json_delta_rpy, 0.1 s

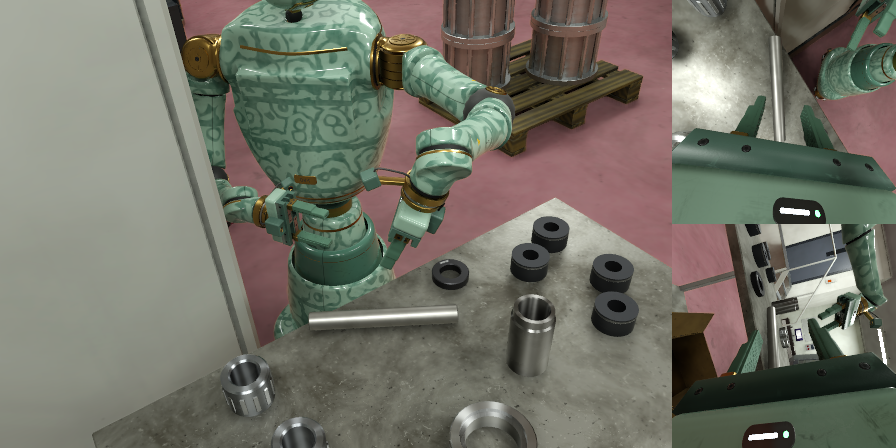R 429 145 82, 21 98 -1, 0 1 100, 64. L 577 323 182, -1 -40 -92, -100 -1 2, 50. Camera 1300 509 838, -73 -28 -62, -28 95 -10

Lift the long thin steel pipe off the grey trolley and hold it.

{"right": {"position": {"x": 0.5, "y": -0.1, "z": -8.7}}, "left": {"position": {"x": 0.3, "y": 0.0, "z": -8.9}}}
